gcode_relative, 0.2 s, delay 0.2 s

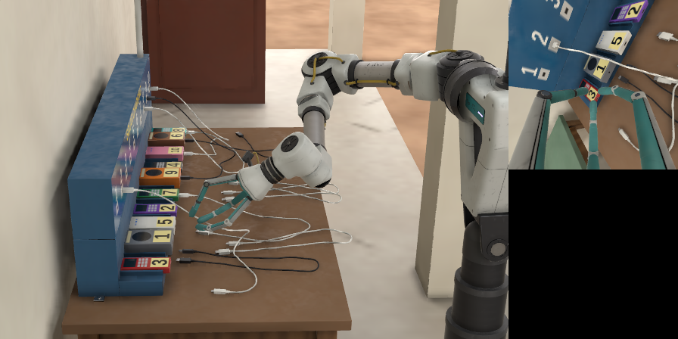R 643 -165 149, 79 -11 -61, -60 10 -80, 23, tips 0 -18 199, 15 9 200, -15 9 199. Base. Camera 651 1595 1052, -7 -91 -40, -100 8 0

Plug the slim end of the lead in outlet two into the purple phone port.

G91 G1 X-9.9 Y12.1 Z-34.4 A-0.3 B-0.5 C-1.6 S23.6
